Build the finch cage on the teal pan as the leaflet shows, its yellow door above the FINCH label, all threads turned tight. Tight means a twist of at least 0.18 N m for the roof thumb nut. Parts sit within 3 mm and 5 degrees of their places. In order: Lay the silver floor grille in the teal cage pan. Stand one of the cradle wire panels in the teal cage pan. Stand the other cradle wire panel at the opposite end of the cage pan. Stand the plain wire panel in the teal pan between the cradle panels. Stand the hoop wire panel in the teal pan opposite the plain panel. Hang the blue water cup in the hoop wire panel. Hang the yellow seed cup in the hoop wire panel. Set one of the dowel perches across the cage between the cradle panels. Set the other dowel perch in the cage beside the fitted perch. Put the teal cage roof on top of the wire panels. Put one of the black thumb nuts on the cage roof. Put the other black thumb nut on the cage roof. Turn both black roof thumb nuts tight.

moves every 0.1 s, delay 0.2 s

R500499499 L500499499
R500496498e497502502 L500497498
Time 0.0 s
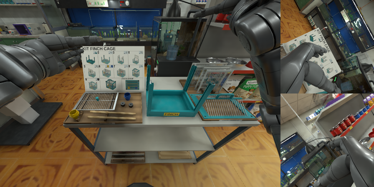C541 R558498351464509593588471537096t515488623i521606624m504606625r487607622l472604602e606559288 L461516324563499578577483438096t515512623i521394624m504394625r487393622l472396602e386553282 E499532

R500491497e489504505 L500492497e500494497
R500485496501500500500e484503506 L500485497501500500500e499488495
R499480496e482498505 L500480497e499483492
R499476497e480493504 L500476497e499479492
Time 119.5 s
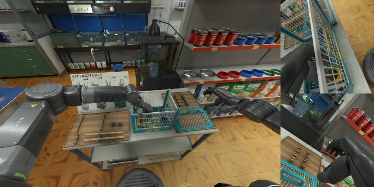C544 R604606349495588547490453588060t515509624i521584626m504584626r488584622l472587609e634565232 L505631330483597484406479472010t515466624i524441625m507441625r490459564l478460558e417561308 E495543

L497497498
L500490500
L502481503
L503475503
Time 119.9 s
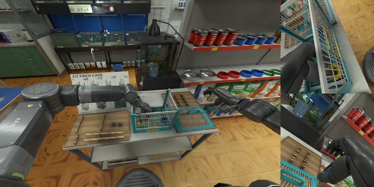C544 R604606349495588547490453588060t515509624i521584626m504584626r488584622l472587609e634565232 L504629329483597484406479472010t515466624i524441625m507441625r490460566l479461559e416560307 E495543

L502470502
L500461501e501477501
L499453500
L499447499
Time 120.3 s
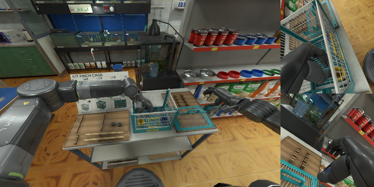C544 R604606349495588547490453588060t515509624i521584626m504584626r488584622l472587609e634565232 L505616330483597484406479472010t515466624i524441625m507441625r490460566l479461559e416554307 E495543

L497448499500499500500t500503500i500496500m500497500
L492455498502495499500t500504500i500495500m500496500
L486467496504490499500e484477490
L480482495505486498500e478481487
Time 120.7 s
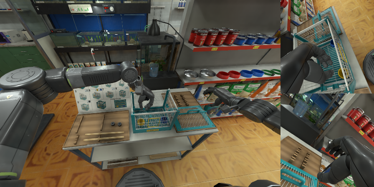C544 R604606349495588547490453588060t515509624i521584626m504584626r488584622l472587609e634565232 L504597331484597485407480471013t515467624i524439625m507439625r490460566l479461559e414543306 E495543

L477494494506483497500
L476500494506482497500
L476501493506483497500
L477500494506483497500
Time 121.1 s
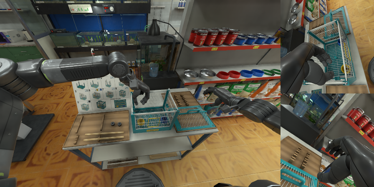C544 R604605349495588547490453588060t515509624i521584626m504584626r488584622l472587609e634565232 L496591329490599490415486450018t515469624i524436625m507437625r490460566l479461559e403537300 E495543

L477501494506483497500
L477501494507482497500
L476501493507482497500
L476501493506482497500
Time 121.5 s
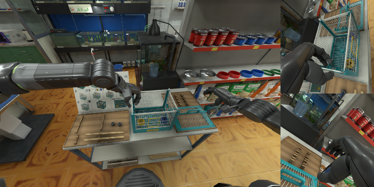C544 R604605349495588547490453588060t515509624i521584626m504584626r488584622l472587609e635565232 L486591327497600499432497427018t515470624i524436625m507437625r490460566l479461559e393536293 E495543

L476501494506483497500e485500486
L477501495506483497500
L477501495506482497500
L477502498506482497500
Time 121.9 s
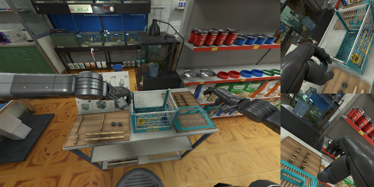C544 R604605349495588547490453588060t515509624i521584626m504584626r488584622l472587609e635565232 L478592325501600507450506414018t515470624i524436625m507437625r490460566l479461559e386537287 E495543

L476502503506482497500
L474505508505482498500
L473509509503483498500
L471519503498484499500
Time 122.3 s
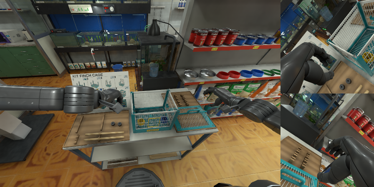C544 R604605349495588547490453588060t515509624i521584626m504584626r488584622l472587609e635565232 L468593325502599516475516405018t515470624i524436625m507437625r490460566l479461559e382540283 E495543

L470530495493485501500e491510493
L472538486488489502500
L476541482484493502500
L477544484482494502500
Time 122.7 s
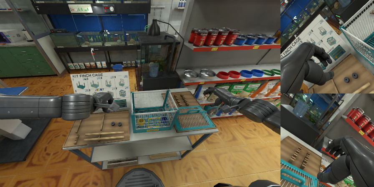C544 R604605349495588547490453588060t515509624i521584626m504584626r488584622l472587609e635565232 L455605324499600508499508400018t515470624i524436625m507437625r490460566l479461559e378546280 E495543

L477544489482494502500
L477545494482495502500e499511499
L478546497483496502500
L483544499488497502500
